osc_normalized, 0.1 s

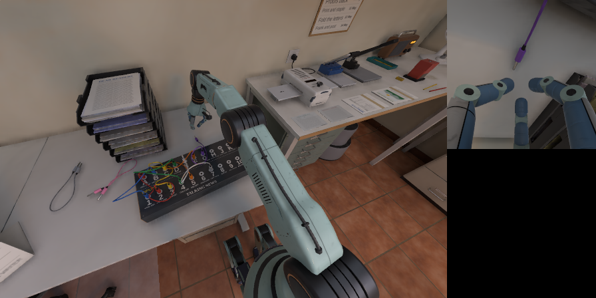R 673 125 838, 3 24 -97, 8 97 24, 23, tips 0 -20 146, 17 10 146, -17 10 146. Base. Camera 54 184 1393, 58 -21 -79, -34 -94 0

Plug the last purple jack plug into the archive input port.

[-0.003, 0.005, -0.023, 0.001, 0.002, 0.005, 0.67, 0.000, 0.000, 0.000, 0.000, 0.000, 0.000, 0.000, 0.000, 0.000, 0.000, 0.000, 0.000]
